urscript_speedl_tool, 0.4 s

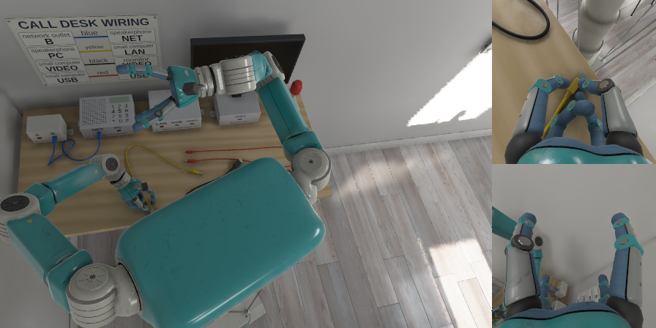R -137 566 412, -95 7 -30, -30 4 95, 126, tips 0 -73 123, 72 0 123, 0 72 123, -72 0 123. L -169 1173 397, 56 76 -32, 26 -53 -81, 0, tips 0 17 123, 18 0 123, 0 17 79, -12 0 123. Base. Camera 1196, 13 89 44, 99 -15 0

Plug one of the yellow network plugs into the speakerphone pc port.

speedl(in_tool([0.000, 0.000, 0.000, 0.00, 0.00, 0.00]), a=5) # right
rq_move(0) # right
set_thumb([0.000, 0.000, 0.000]) # right
set_index([0.000, 0.000, 0.000]) # right
set_middle([0.000, 0.000, 0.000]) # right
set_ring([0.000, 0.000, 0.000]) # right
speedl(in_tool([-0.005, -0.006, 0.010, -0.03, 0.04, 0.04]), a=5) # left
rq_move(255) # left
set_thumb([0.000, 0.000, 0.000]) # left
set_index([0.000, 0.000, 0.000]) # left
set_middle([0.000, 0.000, 0.000]) # left
set_ring([0.000, 0.000, 0.000]) # left
set_base([0.000, 0.000, 0.000])
